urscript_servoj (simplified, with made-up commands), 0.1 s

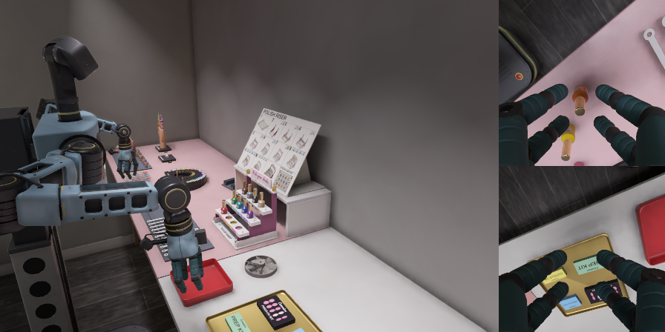R joints 82 126 -87 127 -91 77 112, 264 -504 941, 12 -4 -99, 34 94 0, 28, tips 19 -22 131, 19 22 131, -19 22 131, -19 -22 131. L joints 74 120 -99 118 -94 67 51, 235 527 853, 0 0 -100, 60 80 0, 26, tips 18 21 131, 19 -21 131, -19 -21 131, -19 21 131. Torso joints 682. Base. Camera 108 -1176 1458, 39 86 -33, 91 -42 -1
right: servoj([1.4293, 2.1942, -1.5261, 2.2240, -1.5959, 1.3484, 1.9532])
right: rq_move(192)
right: set_thumb([0.019, -0.022, 0.131])
right: set_index([0.019, 0.022, 0.131])
right: set_middle([-0.019, 0.022, 0.131])
right: set_ring([-0.019, -0.022, 0.131])
left: servoj([1.2991, 2.1023, -1.7277, 2.0573, -1.6342, 1.1607, 0.8876])
left: rq_move(196)
left: set_thumb([0.018, 0.021, 0.131])
left: set_index([0.019, -0.021, 0.131])
left: set_middle([-0.019, -0.021, 0.131])
left: set_ring([-0.019, 0.021, 0.131])
set_torso([0.682])
set_base([0.000, 0.000, 0.0000])

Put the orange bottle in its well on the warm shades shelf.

right: set_middle([-0.019, 0.022, 0.132])
right: set_ring([-0.019, -0.021, 0.132])
left: servoj([1.2891, 2.0802, -1.7641, 2.0444, -1.6521, 1.1176, 0.8996])
left: set_thumb([0.018, 0.020, 0.131])
